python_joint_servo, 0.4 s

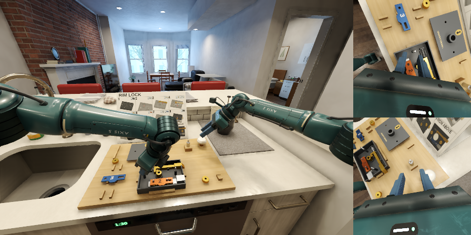R joints 97 44 -96 68 -54 63 -51, 619 -203 1047, 25 61 -75, 92 -39 -1, 39. L joints 112 9 -110 97 -91 91 143, 466 54 1012, 31 36 -88, 84 -53 8, 28. Torso joints 397. Base. Camera 121 -12 1359, 90 -11 -41, -13 -99 0
right.servo_j([1.687, 0.772, -1.667, 1.188, -0.950, 1.094, -0.889])
right.gripper.move(0.039)
left.servo_j([1.954, 0.158, -1.922, 1.702, -1.586, 1.596, 2.498])
left.gripper.move(0.028)
torso.move(0.397)
base.move(0.000, 0.000, 0.000)

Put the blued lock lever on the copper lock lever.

right.servo_j([1.687, 0.772, -1.667, 1.189, -0.951, 1.094, -0.888])
left.servo_j([2.003, 0.320, -1.975, 1.917, -1.759, 1.502, 2.299])
